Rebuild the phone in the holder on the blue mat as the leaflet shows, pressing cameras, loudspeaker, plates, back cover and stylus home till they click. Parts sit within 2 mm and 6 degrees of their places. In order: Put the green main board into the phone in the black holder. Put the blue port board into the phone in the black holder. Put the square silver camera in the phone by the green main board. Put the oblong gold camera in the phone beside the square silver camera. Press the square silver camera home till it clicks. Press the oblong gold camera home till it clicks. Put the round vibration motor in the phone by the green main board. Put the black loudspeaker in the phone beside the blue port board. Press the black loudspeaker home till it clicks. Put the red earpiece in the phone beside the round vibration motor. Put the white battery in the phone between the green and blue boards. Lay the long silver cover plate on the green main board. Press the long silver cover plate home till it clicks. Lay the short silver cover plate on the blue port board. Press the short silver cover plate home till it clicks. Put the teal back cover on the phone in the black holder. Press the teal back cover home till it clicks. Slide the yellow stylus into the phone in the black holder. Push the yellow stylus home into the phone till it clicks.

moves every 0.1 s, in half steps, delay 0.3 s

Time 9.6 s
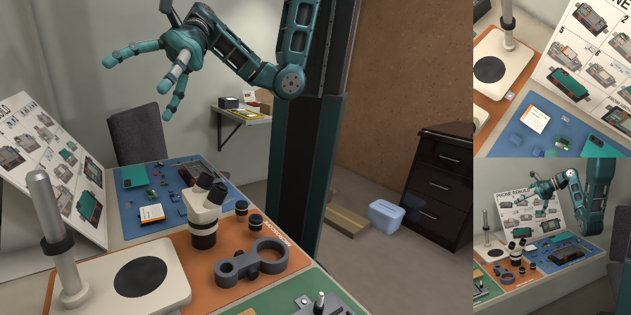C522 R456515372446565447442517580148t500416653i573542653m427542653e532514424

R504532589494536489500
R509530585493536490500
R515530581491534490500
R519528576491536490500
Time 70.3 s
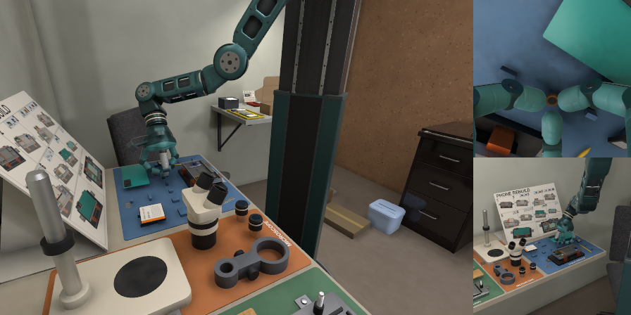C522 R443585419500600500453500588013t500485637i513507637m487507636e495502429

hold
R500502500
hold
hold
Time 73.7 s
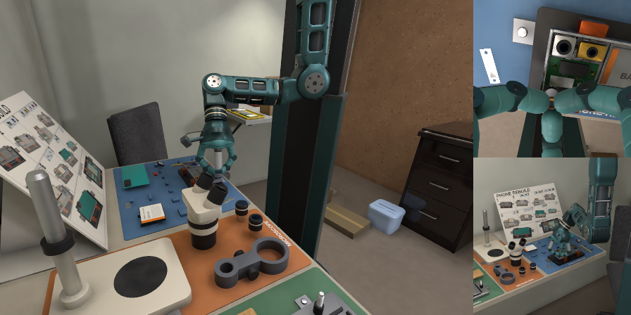C522 R486577404500600500485500599007t500488636i510506636m490506636e550513425

R499508502502498501500t500501499i498499499m502498498
R499508502
R500506500i499499499m502498498
Rm501499498
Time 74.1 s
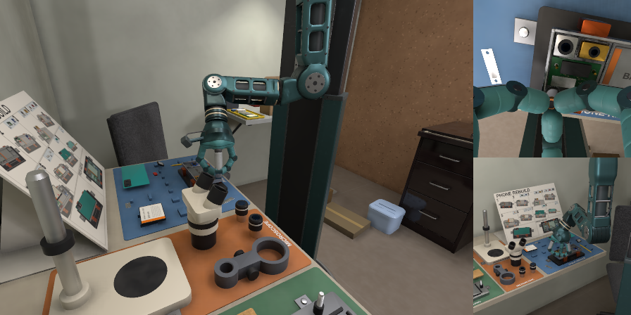C522 R486577404500600500486500599007t500488636i510506636m490506636e549513425

Rm501499499
Rm501499499
Ri499500500
hold
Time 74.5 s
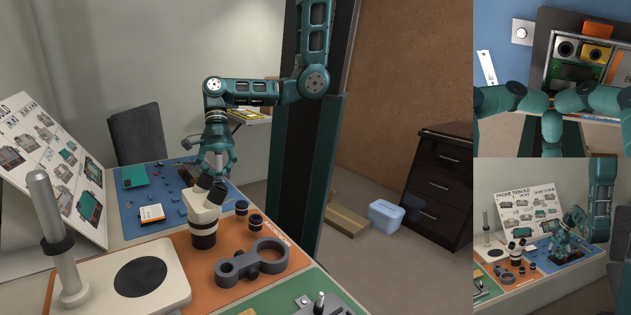C522 R486579405500600501485499599007t500488636i510506636m490506636e549513425

hold
Rt500501500m500499500
Rt500500501
Rt500499500i501500499m499501500
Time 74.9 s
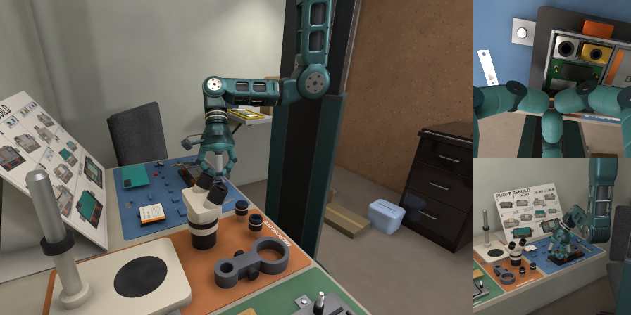C522 R486579405500600500485499599007t500488636i510506637m490506636e549513425

Rt500498500i502501500m498501500
Rt500497500i503502500m497502500
Rt500497500i503502500
hold
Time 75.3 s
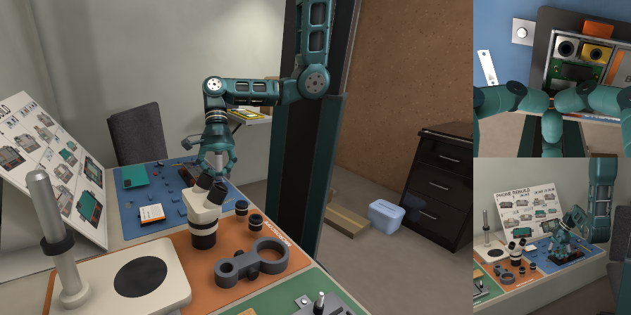C522 R486579405500600500485500599007t500488637i510506637m490506636e549513425

hold
hold
hold
R500498500
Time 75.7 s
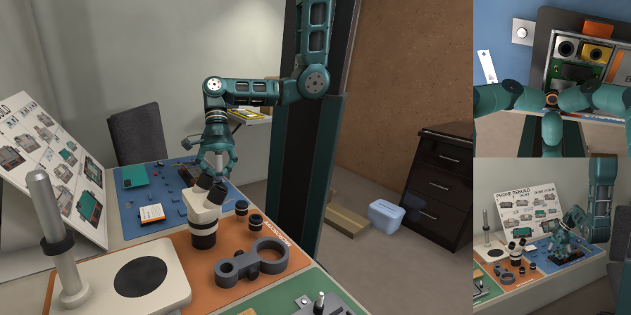C522 R486579405500600500485500599014t500485636i513507636m487508636e549513425

R500494500
R500488500
R500480500
R500480500
hold
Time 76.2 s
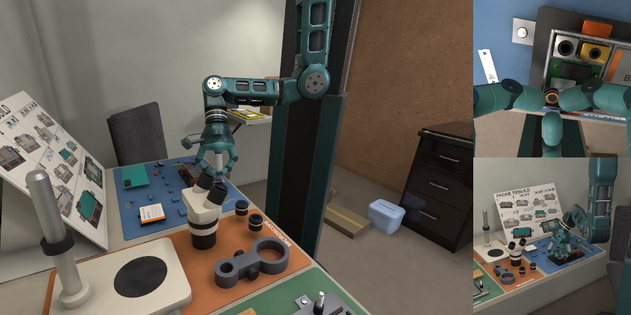C522 R486578405500600500485499599015t500484636i513508636m487508636e549513425

hold
hold
R482500512498506499500t500495500i505503500m495503500
R462500527497514497500t500489500i510506500m490506500
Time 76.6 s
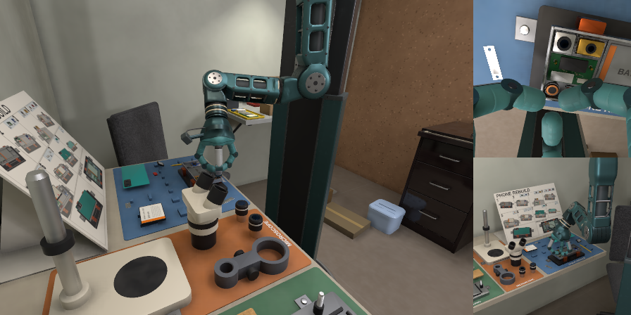C522 R486575405500600500485500599015t500484636i513508636m487508636e550513425

R437500544494524493500t500484501i514508500m486508500
R418500558494530493500t500484506i516509508m484509508
R408500564494532493500t500483514i516509515m487508514
R408500564494532493500t500483514i514508513m484509515
R408498564494532493500t500486509i512507508m488507509
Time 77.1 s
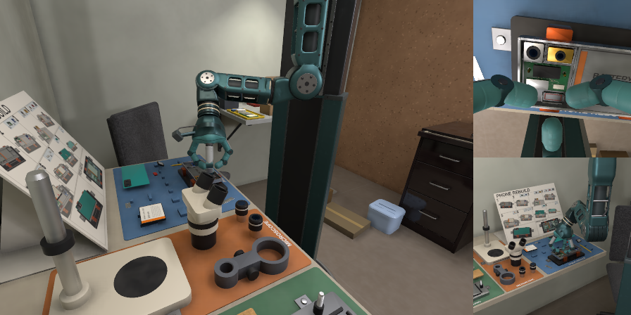C522 R477575411503600497498503600039t500472637i524514636m476514636e538514425

R411500563495532491500i511506505
R411500563495532491500
R412502562494532493500i502501501
R427506551495528496500t500499500
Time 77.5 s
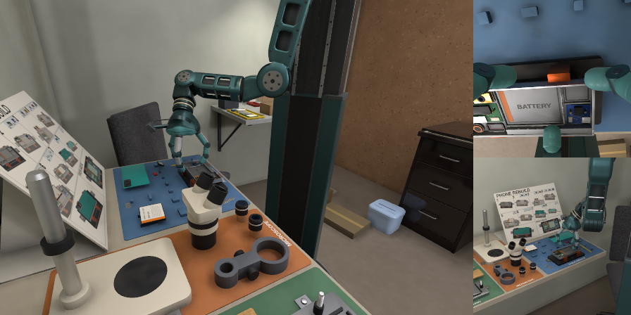C522 R457575425507599491522507597079t500452652i540523651m459524652e517511431

R448510538497520497500
R473516521499512497500
R490518509
hold
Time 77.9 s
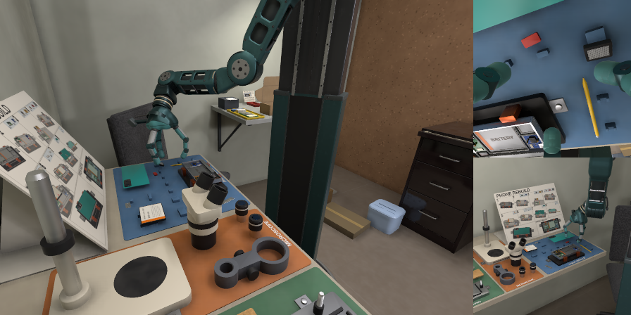C522 R442576436510598485541509591084t500450652i544525653m457525652e504505438

R500504500
hold
hold
R501508498
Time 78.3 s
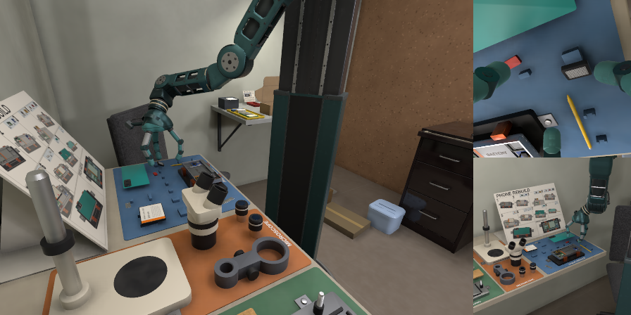C522 R438578439511598484546509588084t500449653i544525653m457525652e498502441

R501516498
R500516500
R501512498497502501500
R504506495
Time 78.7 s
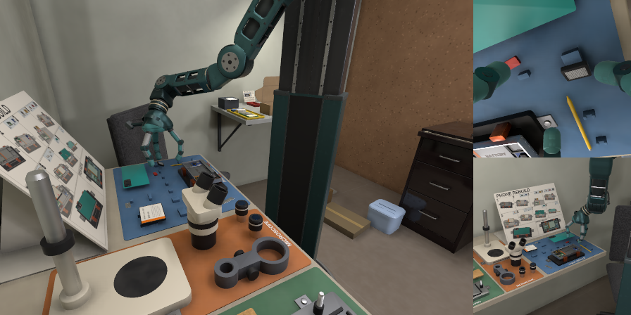C522 R438580439510598484546509588084t500449653i544525653m457525652e497502441

R509502491500500500500
R511502485
R510502483
R509502484i498499500
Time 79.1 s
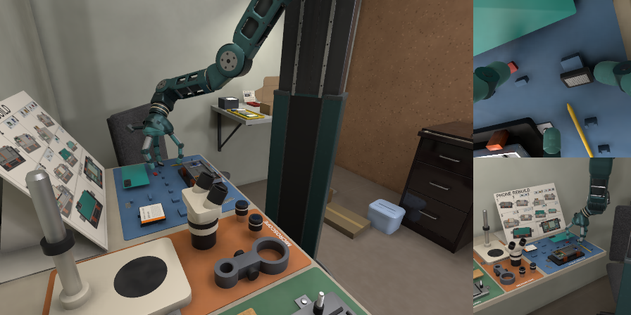C522 R438582438510598483547510588085t500449653i544525653m457525652e497502441

R511502485
R511502485
R511502485
R511502485i497499500
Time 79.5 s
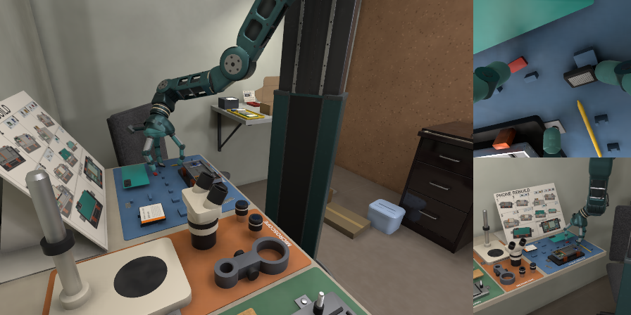C522 R440582435510598484546510588085t500449653i545526653m457525652e500504439

R510500487
R506500492
Ri498499500
R498494504
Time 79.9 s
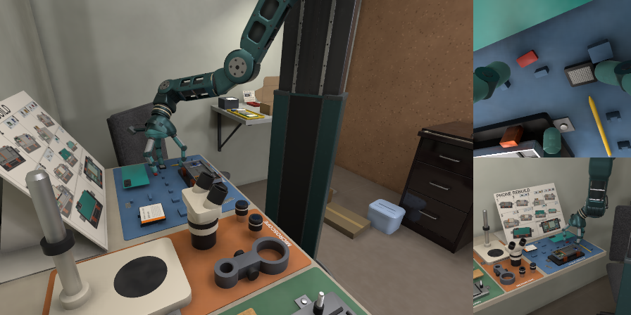C522 R442582433510598484546510588085t500449653i545526652m457525652e503505437

R495486507i499500500
R496472505i501500500
R499464502
R501476503
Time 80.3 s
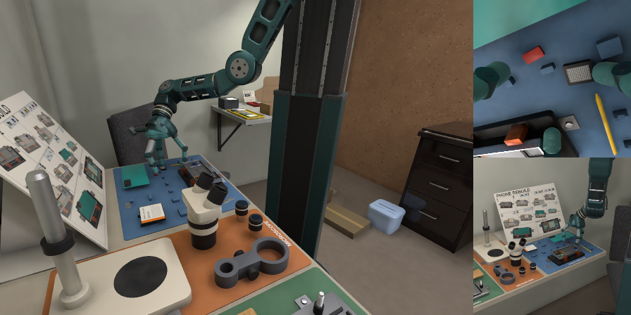C522 R442582432510598484546510588083t500449653i542524652m457525652e504506437

Ri501501500
R500500500
hold
hold
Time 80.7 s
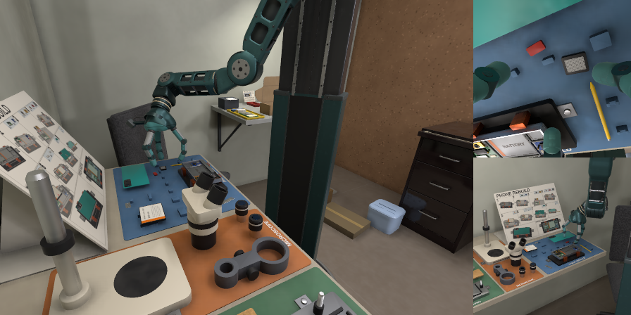C522 R442576433510598484546510588083t500449653i543525652m457525652e505506436

hold
R499498502502506501500t500506500i495497500m505497500
R497498503504514502500t500511494i490494493m510494493
R496500505506522501500t500512491i490494491m510494491
R498502505506524501500t500511487i490494486m510494486
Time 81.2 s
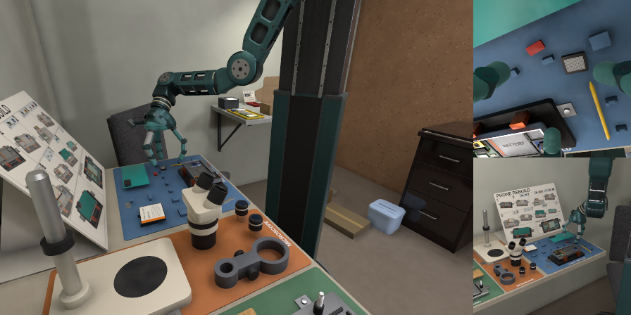C522 R442576433510598484546510588084t500449653i543525652m457525652e505506436

R495502507505524502500t500512489i490494490m510494490
R495504507505524502500t500510492i490494493m510494493
R496506505508526501500i491495497m509495497
R496508505508526501500t500503499
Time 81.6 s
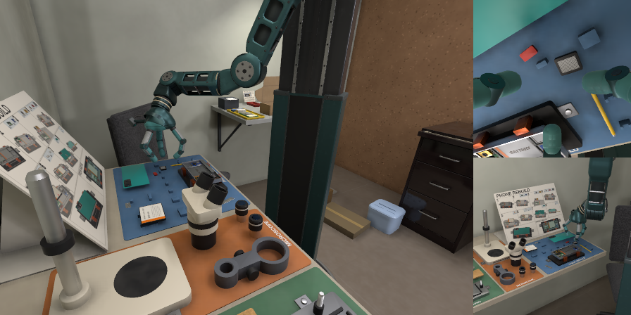C522 R441576434507599486560507580054t500464642i530517641m470517641e509508435

R498514504508524501500t500502500m503498500
R498516504506524501500t500505500
R498518504506524501500t500503498i493496497m507496497
R497520503507524503500t500502500i499500500m501500500
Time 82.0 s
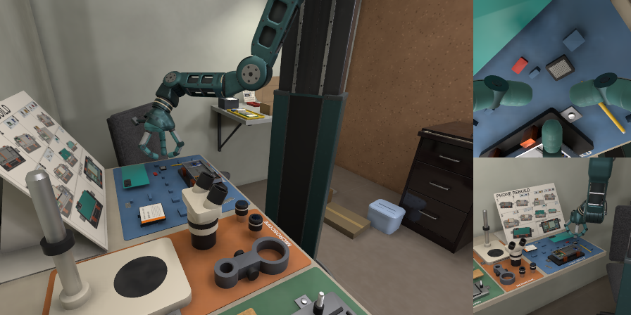C522 R440577435504599490572504569034t500473636i521512637m479512636e512509433

R497522503507524503500t500502499i496498498m504498498
R499520502506524501500t500501501i503502501m497502501
R498518504506524501500
R498516504505522502500
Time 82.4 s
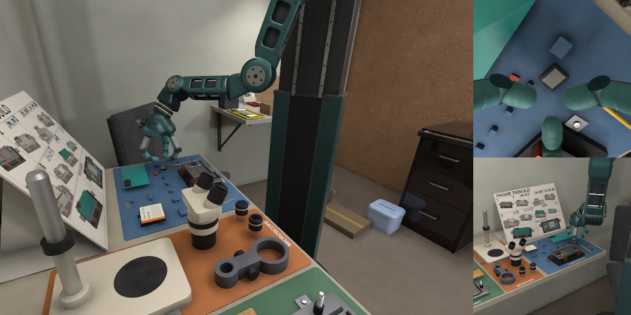C522 R439581436502600494583502555025t500476635i517510635m483510635e515510431

R497512501505516502500
R500508500504510502500
R500504500
hold
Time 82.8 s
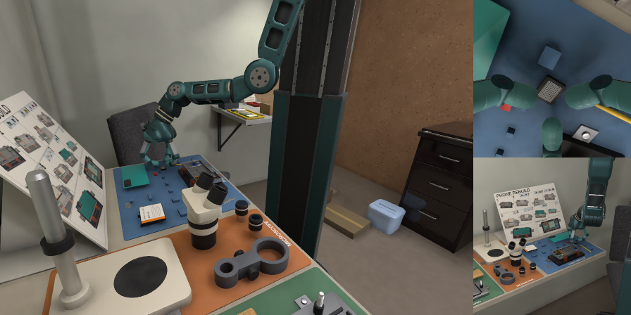C522 R439585437500600499592500539029t500477636i519511636m481511636e517511430

hold
hold
R500506500
R499510502501500498500
R501510503
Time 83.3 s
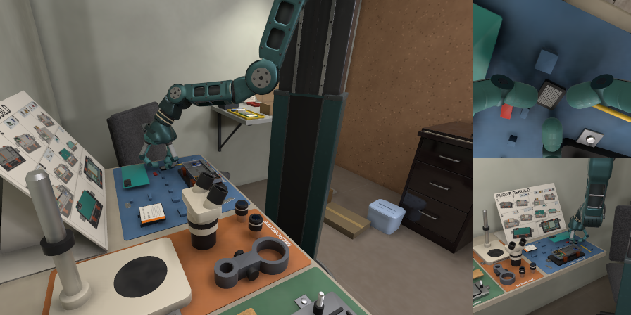C522 R439586437500600500593500536029t500477636i520511636m481511636e518511429

R500506500
R500506500
hold
hold
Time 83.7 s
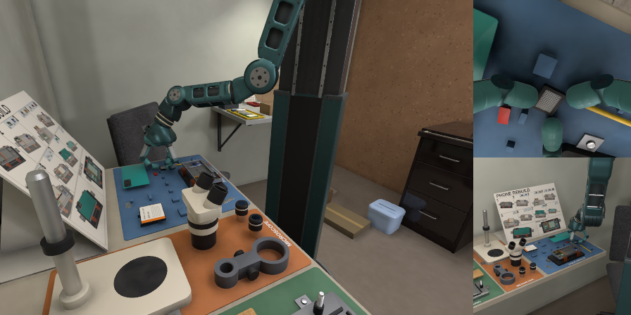C522 R439588437500600500593500536029t500477636i520511636m481511636e517511430

hold
R500500500t500505500i496498500m504498500
hold
Rt500505500
Rt500500499i499500500m501500500
Rt500502498i497498498m504498498
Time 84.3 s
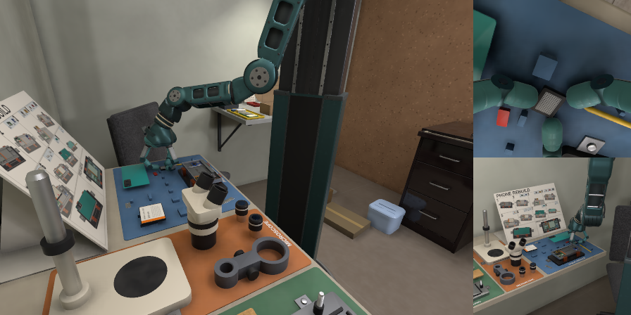C522 R439588437500600500593500536028t500478636i519511636m481511636e516511430

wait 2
Rm503498498
R500498500
R503492499
R505482498500498500500
R511472494t500501500i498499499m502499499
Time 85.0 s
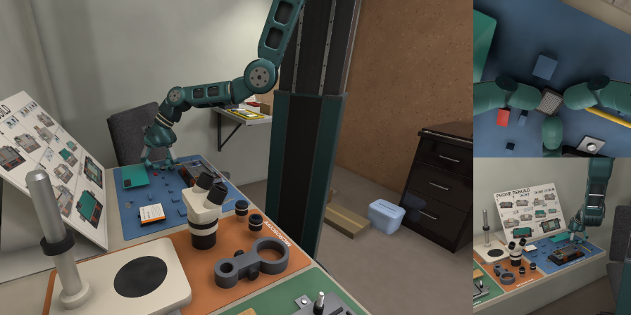C522 R439588437500600500593500536024t500480636i517510636m482510636e516511430

R525460489500496500500
R540450485500494500500
R554454478500492500500t500501499
R565472472500490500500
